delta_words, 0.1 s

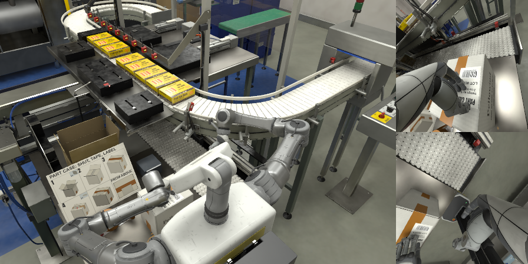R 73 1009 1040, -61 44 -66, 60 80 -2, 38, tips 12 13 134, 16 89 135, 7 47 80, -11 44 71. L -146 1140 918, -6 99 -11, -22 -12 -97, 33, tips 14 -23 134, 23 -68 134, 6 -75 134, -12 -80 131. Base. Camera 1362, 1 62 78, 100 -1 0

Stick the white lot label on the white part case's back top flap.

R right 0 open 1t500500500i500499500r500500499 L right 13 down 3 away 10 tipaway 0 open 9t500501500i501488502m500493502r500500500 B500500500
